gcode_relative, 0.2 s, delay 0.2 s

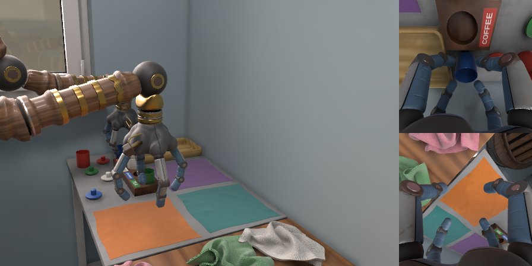R 602 -79 939, 0 0 -100, -14 99 0, 110, tips 0 -65 179, 65 0 178, 0 65 178, -64 0 179. L 601 535 844, -4 21 -98, -60 -79 -14, 67, tips 0 43 179, 44 0 179, 0 -44 179, -43 0 178. Base. Camera 447 -871 1341, 32 90 -30, 95 -33 3

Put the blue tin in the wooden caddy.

T1 G91 G1 X0.0 Y0.0 Z0.0 A0.0 B0.0 C0.0 S110.0
T2 G91 G1 X0.8 Y0.2 Z-2.0 A0.0 B0.0 C0.0 S67.0
